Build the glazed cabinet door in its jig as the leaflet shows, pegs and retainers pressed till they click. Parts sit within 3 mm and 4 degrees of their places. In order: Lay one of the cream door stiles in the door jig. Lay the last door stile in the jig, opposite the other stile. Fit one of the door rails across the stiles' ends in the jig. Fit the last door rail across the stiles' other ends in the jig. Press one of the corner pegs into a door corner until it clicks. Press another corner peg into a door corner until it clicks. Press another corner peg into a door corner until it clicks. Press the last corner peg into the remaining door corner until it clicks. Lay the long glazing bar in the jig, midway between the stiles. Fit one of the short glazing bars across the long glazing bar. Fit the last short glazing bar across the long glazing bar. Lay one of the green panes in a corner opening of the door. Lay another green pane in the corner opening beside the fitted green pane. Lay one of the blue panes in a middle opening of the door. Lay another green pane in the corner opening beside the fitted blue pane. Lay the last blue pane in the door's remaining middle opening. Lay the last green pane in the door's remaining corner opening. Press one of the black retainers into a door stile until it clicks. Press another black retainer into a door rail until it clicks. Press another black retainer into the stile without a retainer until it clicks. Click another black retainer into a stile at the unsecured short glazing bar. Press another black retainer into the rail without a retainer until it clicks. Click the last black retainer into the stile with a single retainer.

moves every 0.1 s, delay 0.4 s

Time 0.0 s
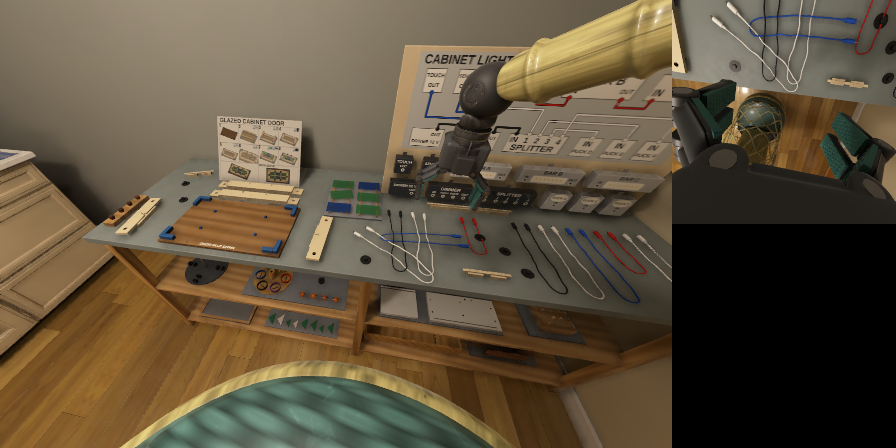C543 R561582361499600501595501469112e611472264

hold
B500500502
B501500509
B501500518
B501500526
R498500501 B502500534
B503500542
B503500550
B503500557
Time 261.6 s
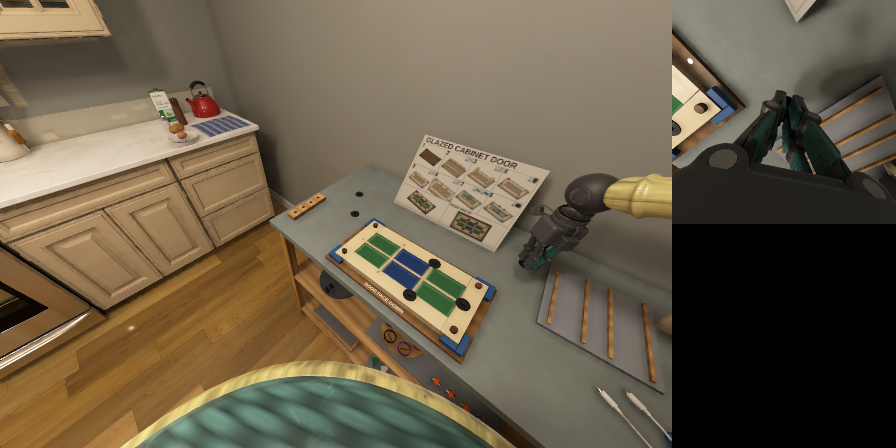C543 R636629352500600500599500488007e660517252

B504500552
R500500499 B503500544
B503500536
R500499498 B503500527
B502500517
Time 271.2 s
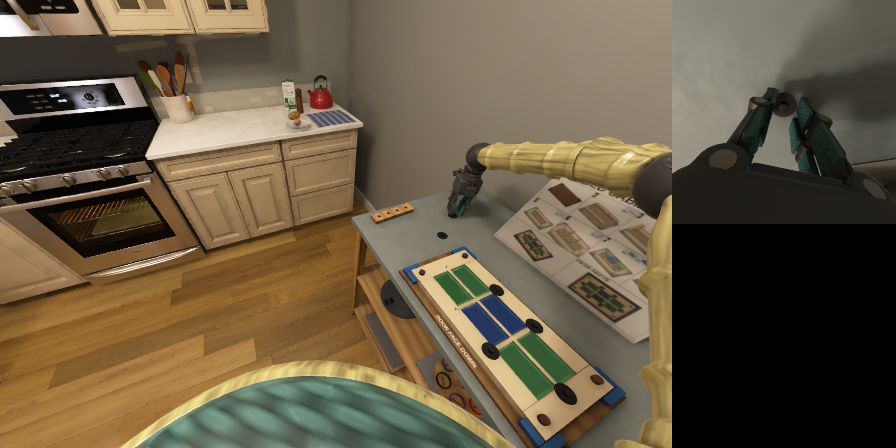C543 R619647431500600500599500488028e625546319

hold
R499500500500500500472
hold
hold
hold
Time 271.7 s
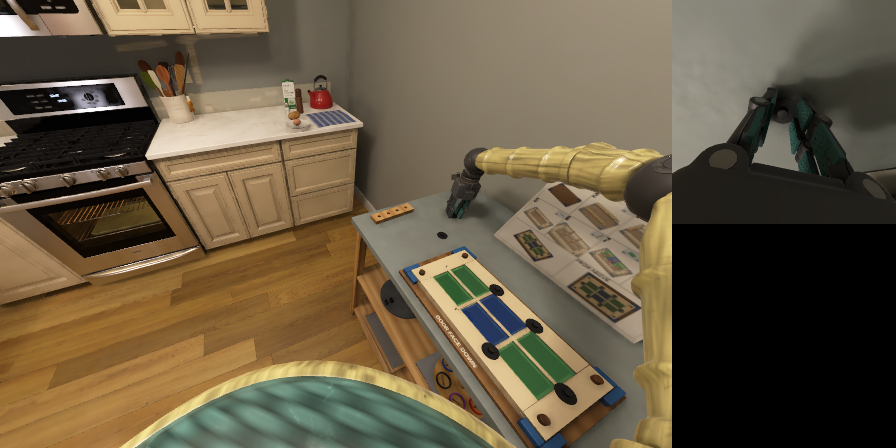C543 R619650431500600500599500488028e624547319

hold
hold
R500492500
R499482498
R496469492e506480489
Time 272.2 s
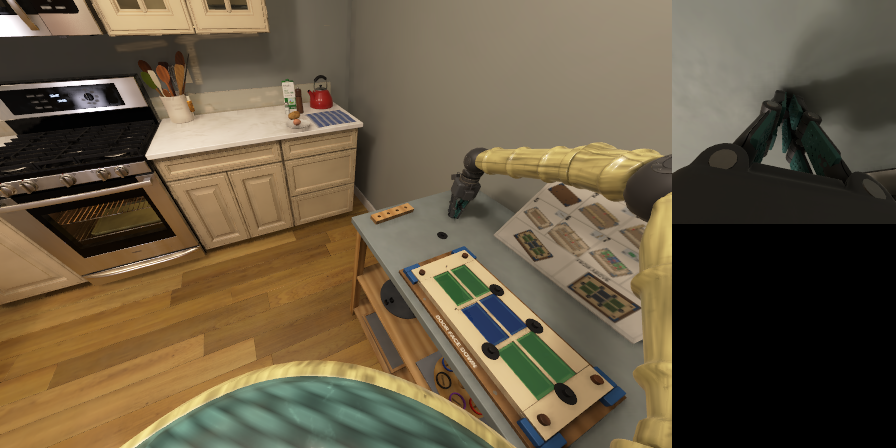C543 R619650431500600500599500488007e624547319

R492462484e510472481
R486465471
R480473460
R477484453e516466468
R475491451e516472469
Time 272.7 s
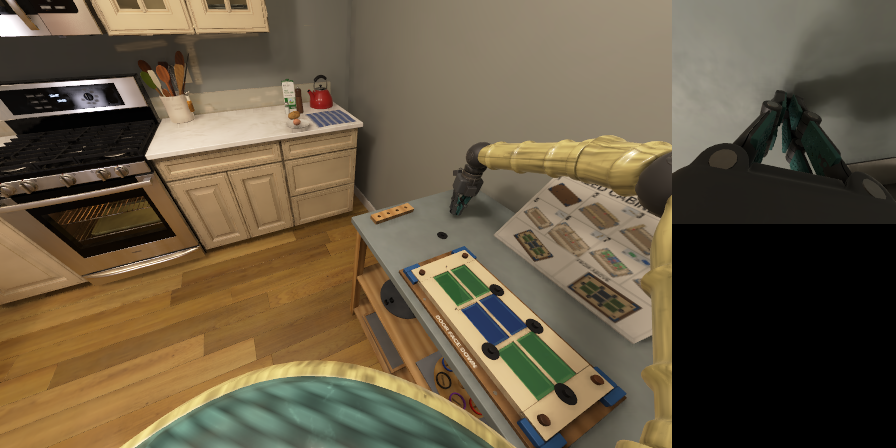C543 R618641428500600501599500488007e627539314

R475497449e514476470
R475499450e511478472
R475500450e509479474
R475500449e508480475
R474501449e506481476
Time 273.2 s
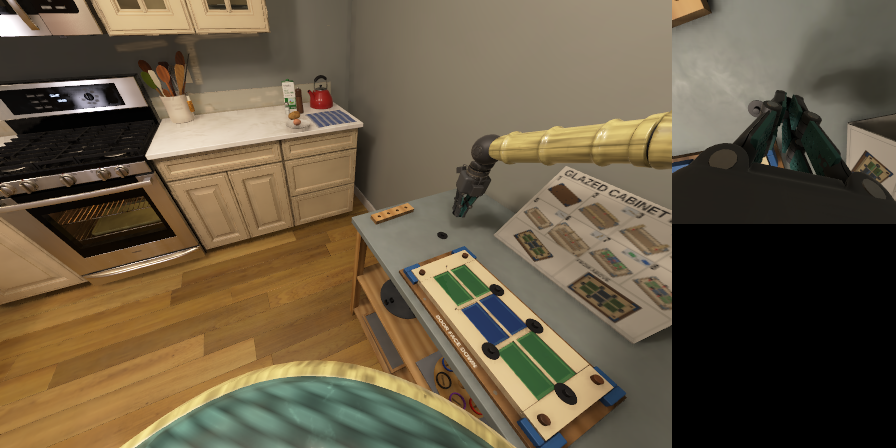C543 R608630409501600502599500488007e633523301

R474502449e505483477
R476505451e504485481
R477509455e502488485
R482513464e500493492
R487516474e500498498
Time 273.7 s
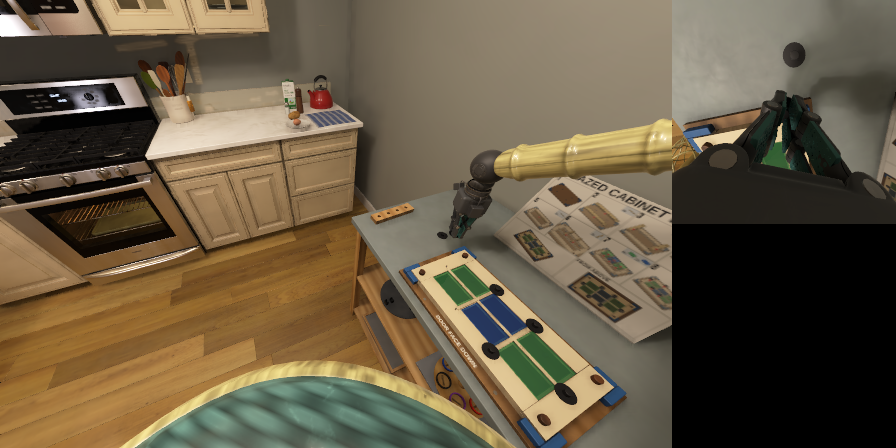C543 R594630382500600502599500488007e638511287

R492514486
R497511494
R499505499
hold
R499500500
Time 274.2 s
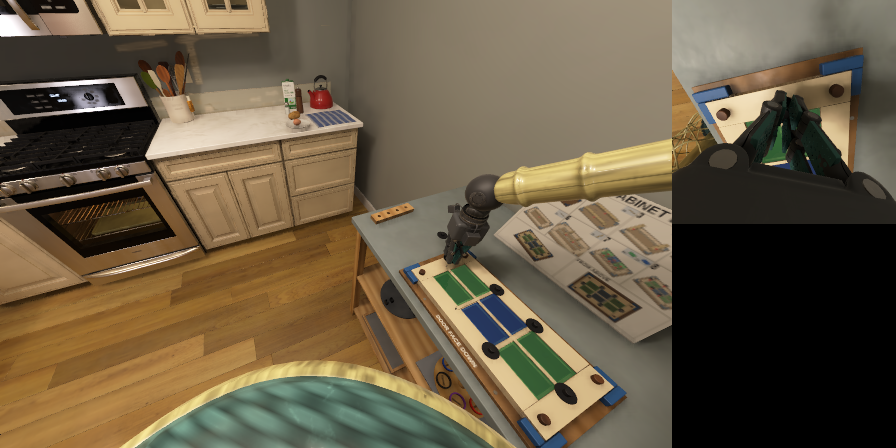C543 R584635360500600501599500489007e638506280

hold
hold
hold
R500501500
R500502500
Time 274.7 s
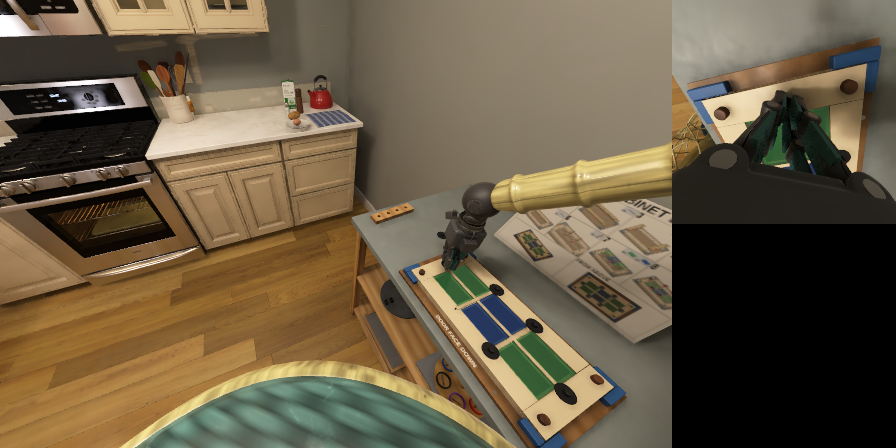C543 R583638359500600500599500488007e638506282

R500503500
R499504500
R499504500
R500504500
R500503500
hold
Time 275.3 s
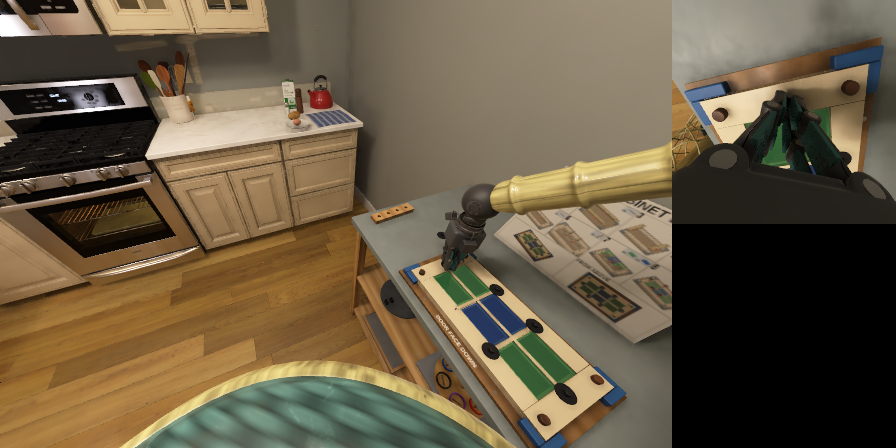C543 R583640359500600500599500488007e638507282

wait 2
R499501500
R499503500
R500504500
R500506500
R500508500
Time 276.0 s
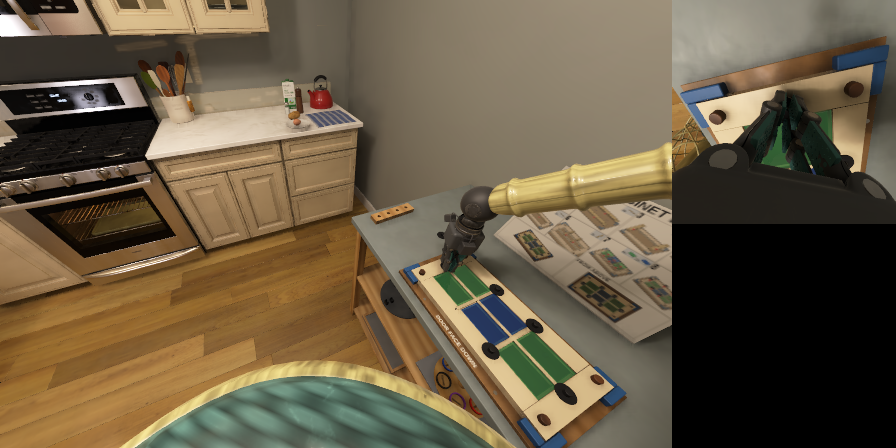C543 R583641359500600500599500488007e637507283

R500510500
R500509500
R500507500
R499505500
R499502500e503503499
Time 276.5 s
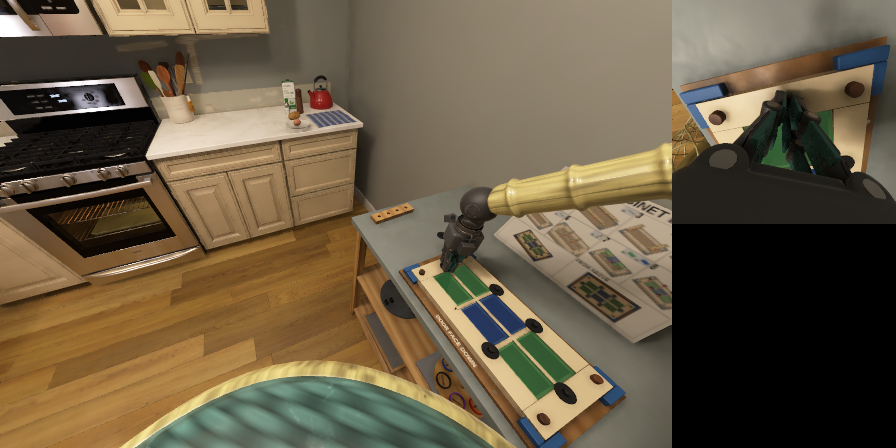C543 R583642359500600501599500488007e637507284

R499501500
hold
R500501500
hold
hold
R500501500500500500521
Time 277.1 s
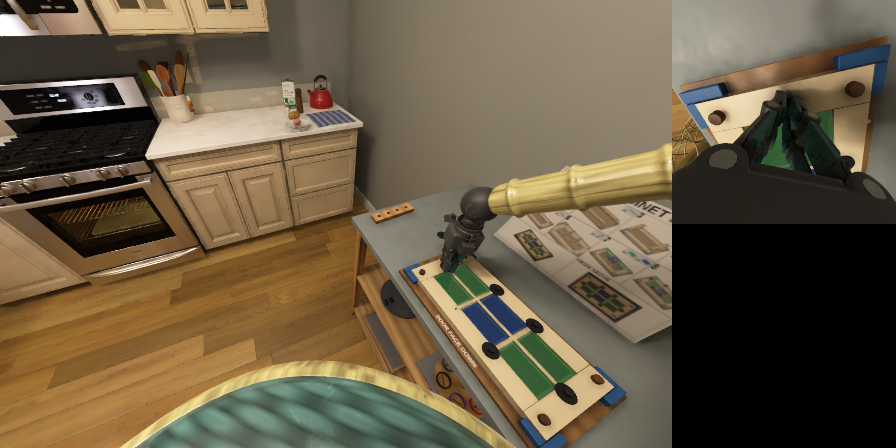C543 R583641359500600501599500488007e638508283

hold
hold
hold
R499497501
R500491503
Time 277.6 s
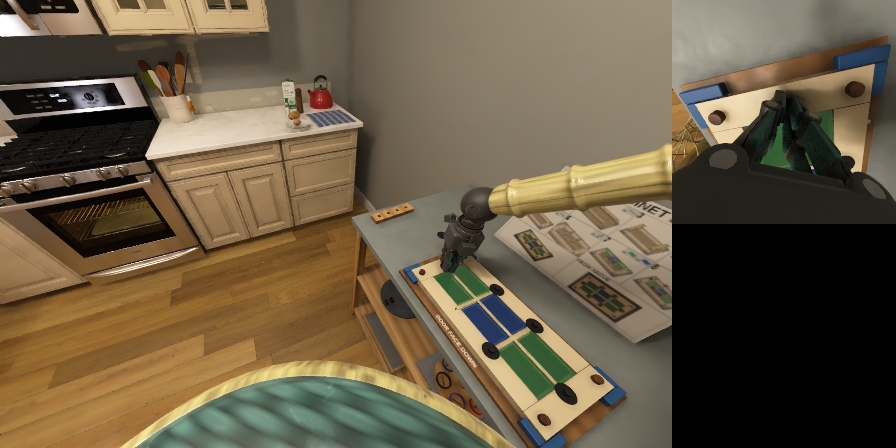C543 R583641359500600501599500488015e638508283

R503484511
R508480523
R512483536e500506507
R515490545e499513515
R516496549e496516521
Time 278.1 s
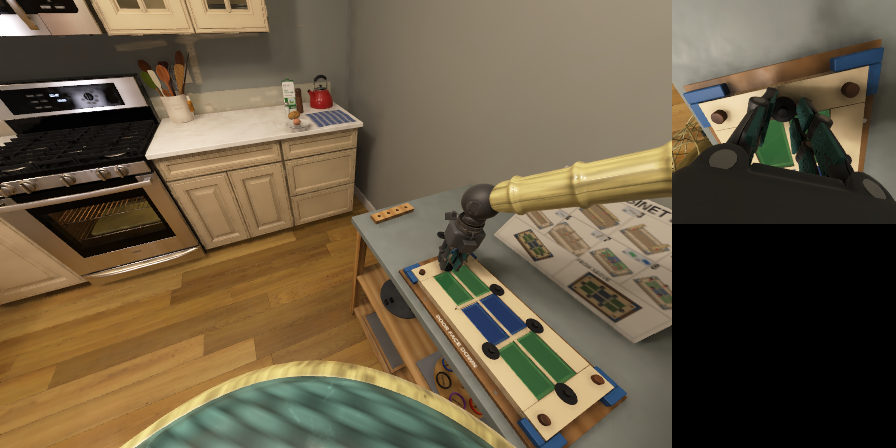C543 R584638361500600501599500488028e638506282

R516500550e493517524
R515505548e492520526
R515512546e492523527
R512518537
R508522524
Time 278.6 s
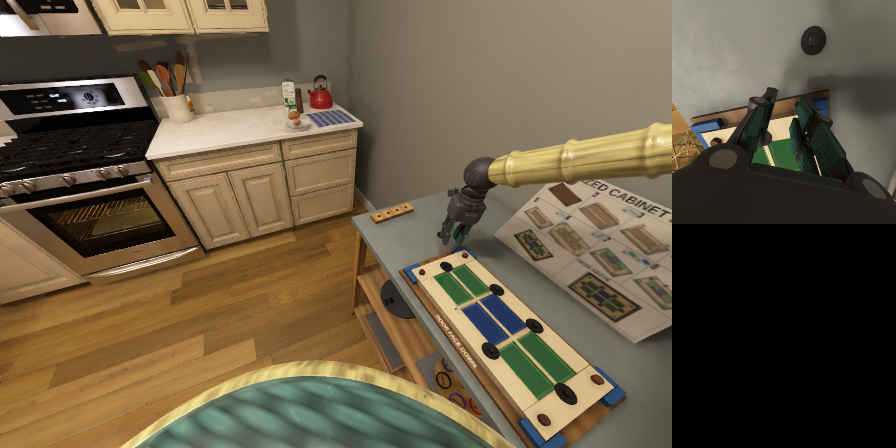C543 R591632381499600500599501488028e637511288

R504520512
R502514504
R500508502
R499504500501500500500
R499501500
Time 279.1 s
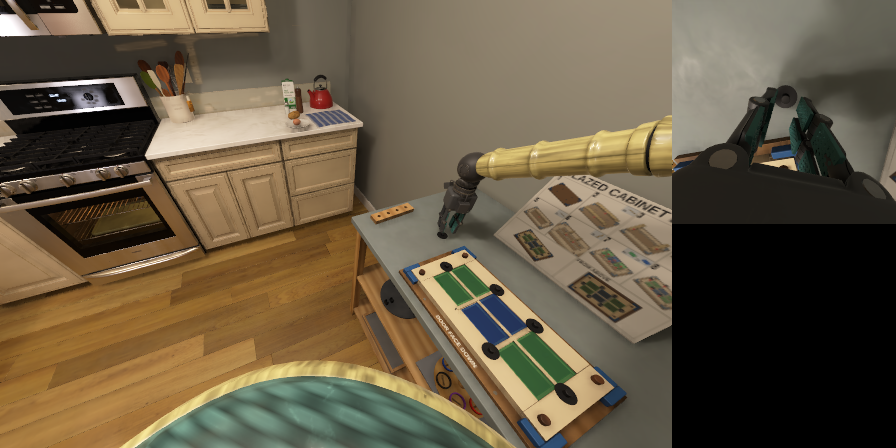C543 R597642401500600500599500488028e632524303

R500499499
hold
hold
R500507500
R500513500
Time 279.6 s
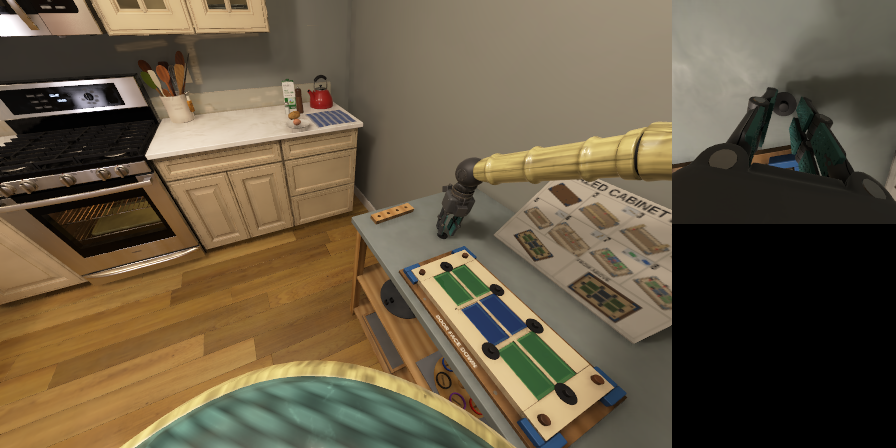C543 R597644401500600501599501488028e632525303

R500514500e502510504
R499509500
R500504500
R499501500
hold
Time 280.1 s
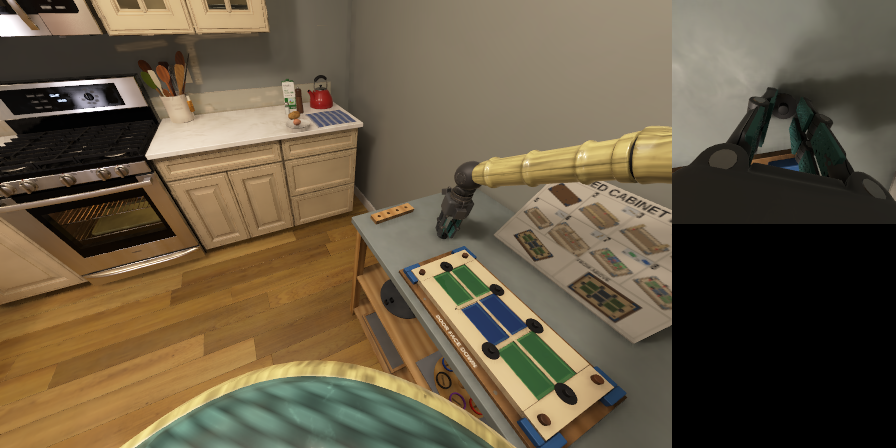C543 R598648401500600501599500488028e632527304

R500500499500500500472
hold
hold
R499500500
hold
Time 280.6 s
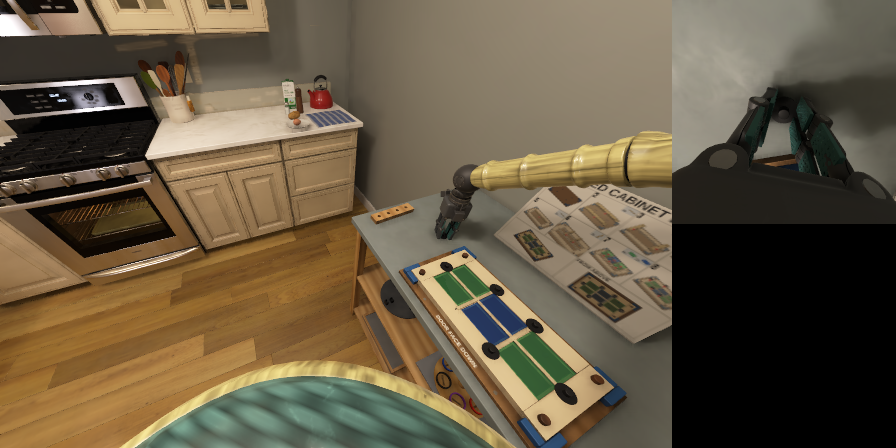C543 R598649401500600501599500488026e632528305

hold
hold
R500491500
R499481499
R497469492
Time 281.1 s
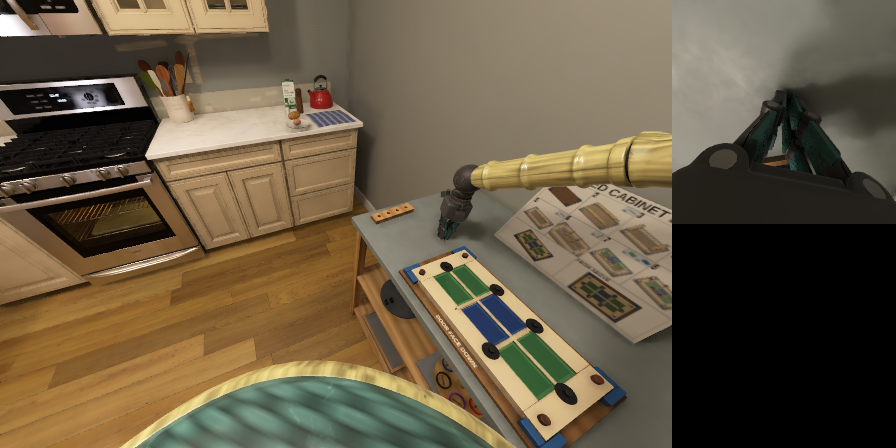C543 R598649401500600501599500488007e632528305

R495463483e506477479
R492465469e510474472
R489475456e510473468
R486485449e510475468
R485492447e510480469
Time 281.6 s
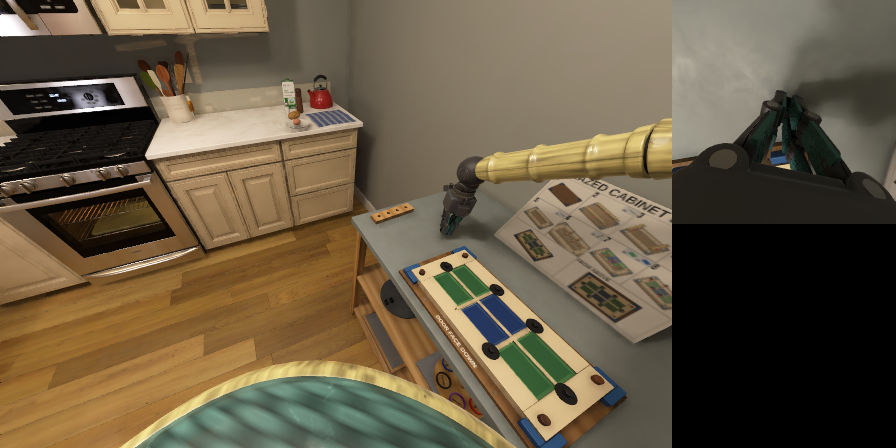C543 R597638398500600501599500488007e633520299

R486497447e509483471
R485499446e508485472
R485500445e507485472
R485500445e506486473
R485501446e506487474
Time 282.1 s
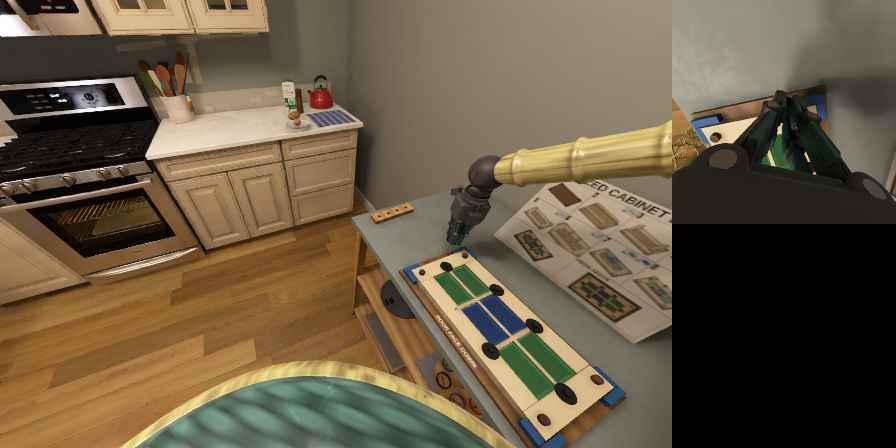C543 R591630374500600502599500488007e638509285

R485502446e504488476
R486506447e503490479
R486509450e502493483
R489513460e501497492
R492516473e500500501
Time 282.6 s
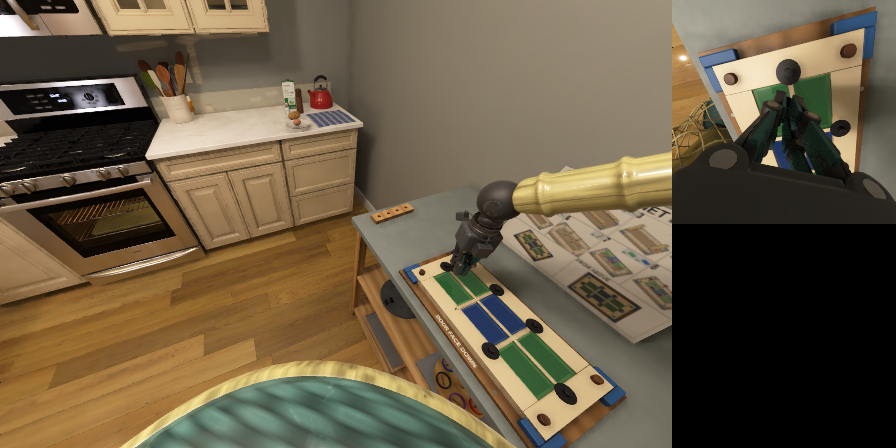C543 R582630342500600502599500489007e642499267

R496515486e499503506
R498511495
R499505498
hold
hold
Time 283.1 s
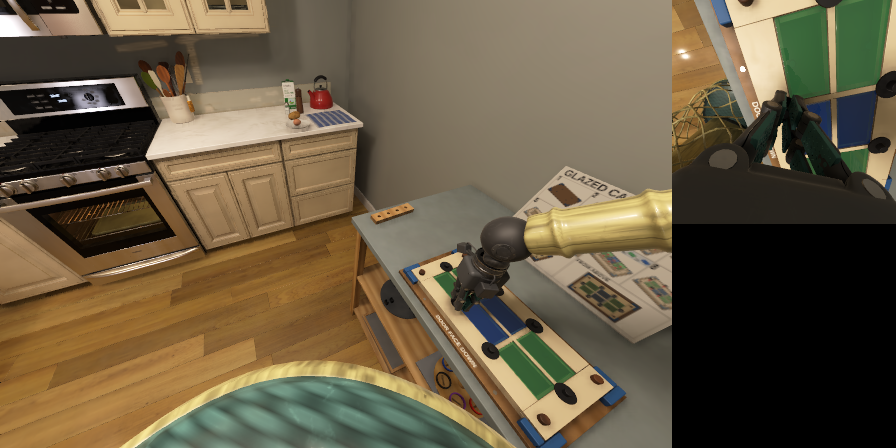C543 R577637324500600501599500489007e642498264

hold
R500501501
R499503501
R500504500
R500504500
R500504500
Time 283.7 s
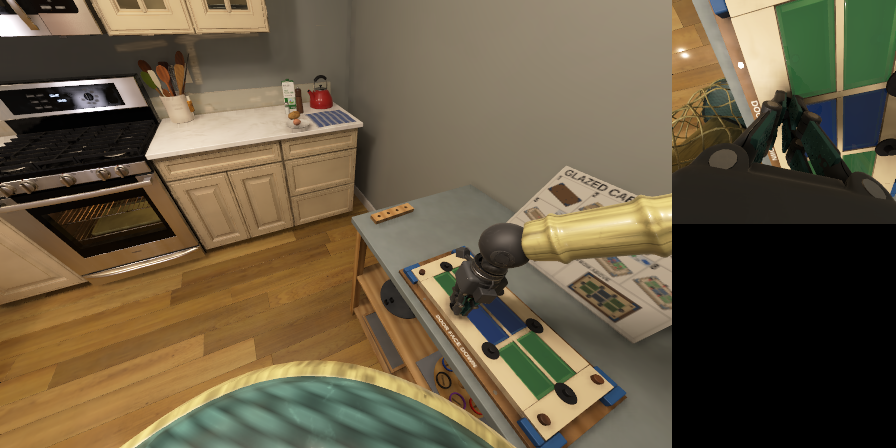C543 R577638323500600501599501489007e642498265

R500504500
hold
hold
hold
hold
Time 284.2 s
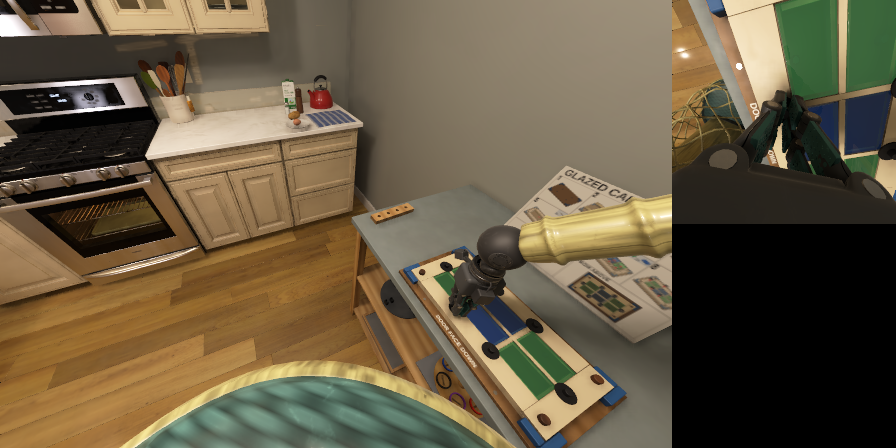C543 R577641324500600501599501489007e641499267

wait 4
R499500500
R499502500
R499504500
R500506500
R500508500
R500509500
R499509501
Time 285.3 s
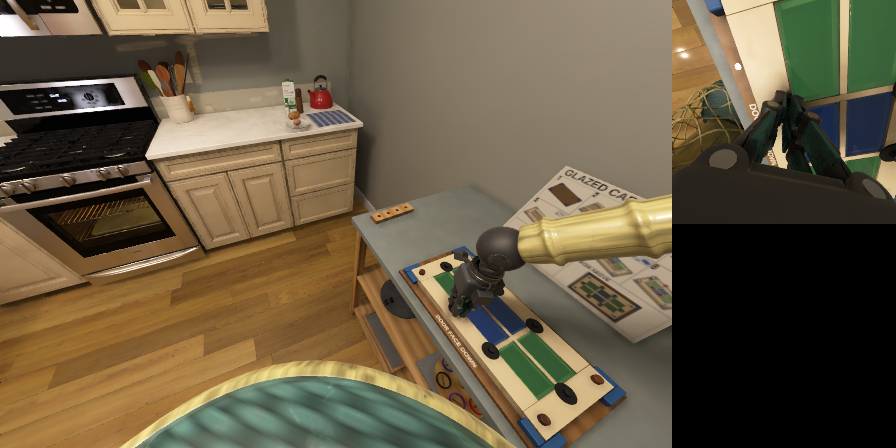C543 R577641324500600501599500489007e641499267

R499508500
R500506500
R500504500
R500502500
hold
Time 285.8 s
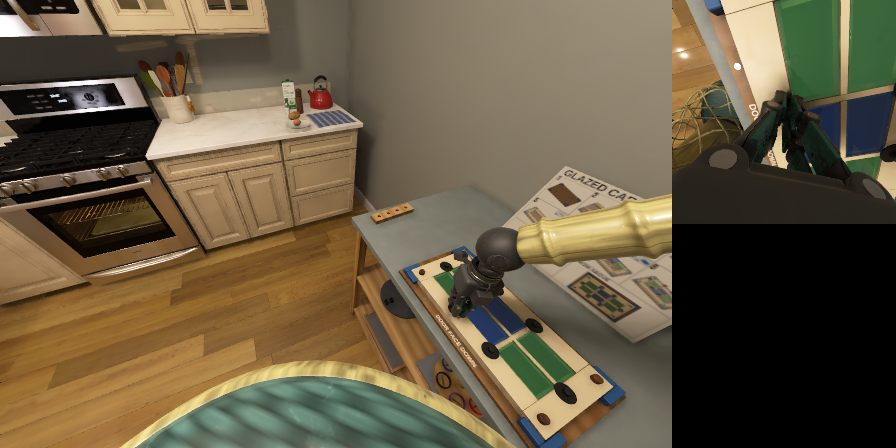C543 R577642324500600501599500489007e641499268

hold
R500500500
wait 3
R499500500500500500521
hold
hold
